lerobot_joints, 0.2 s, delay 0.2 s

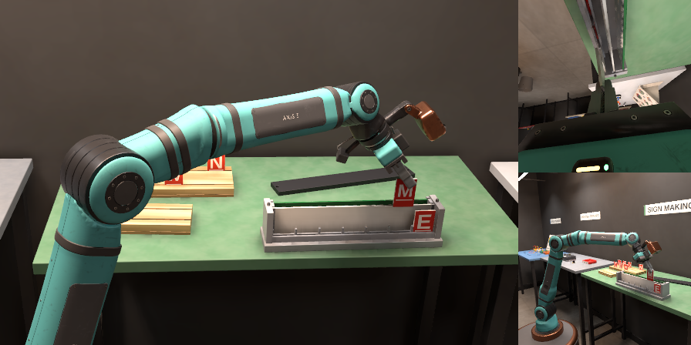R joints 71 14 79 -24 55 40, 273 -839 161, -14 -60 -79, 97 -23 0, 3. Base. Camera -909 -57 826, 85 -31 -43, -33 -94 3
{"j1.pos": 71.0, "j2.pos": 14.5, "j3.pos": 78.6, "j4.pos": -23.6, "j5.pos": 55.5, "j6.pos": 40.2, "grip.pos": 3, "forward.pos": 0.0, "left.pos": 0.0, "turn_left.pos": 0.0}

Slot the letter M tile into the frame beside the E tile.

{"j1.pos": 72.0, "j2.pos": 16.5, "j3.pos": 78.9, "j4.pos": -19.1, "j5.pos": 57.3, "j6.pos": 37.6, "grip.pos": 0, "forward.pos": 0.0, "left.pos": 0.1, "turn_left.pos": 0.0}
